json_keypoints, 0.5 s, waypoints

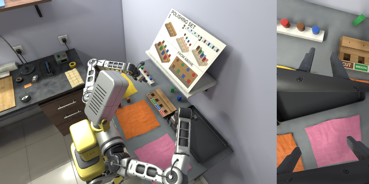R 408 -225 968, 0 0 -100, 0 -100 0, 110. L 487 288 900, 57 1 -82, 1 -100 0, 38. Base. Camera 11 -500 1881, 30 55 -78, 88 -48 -1
{"right": {"points": [408.0, -224.6, 1088.1, 408.1, -159.6, 968.1, 407.9, -289.6, 968.0]}, "left": {"points": [419.0, 287.0, 998.4, 487.6, 258.8, 899.7, 487.3, 316.8, 900.0]}, "base": [0.0, 0.0, 0.000]}

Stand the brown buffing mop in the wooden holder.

{"right": {"points": [408.2, -224.8, 1087.8, 408.3, -159.7, 967.9, 408.1, -289.7, 967.8]}, "left": {"points": [488.1, 368.7, 956.9, 556.8, 340.5, 858.3, 556.4, 398.5, 858.6]}, "base": [-0.3, 0.0, 0.000]}
